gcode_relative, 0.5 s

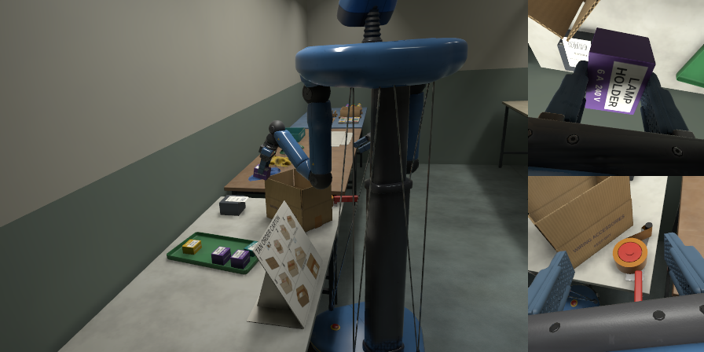R 411 -138 325, 18 87 -45, 98 -19 2, 94. L 361 394 294, 30 28 -91, -81 59 -8, 54. Base. Camera -1455 800 850, 93 -21 -30, -24 -97 -7

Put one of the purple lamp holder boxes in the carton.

T2 G91 G1 X40.1 Y-117.1 Z-2.3 A3.6 B-1.7 C-28.6 S50.7
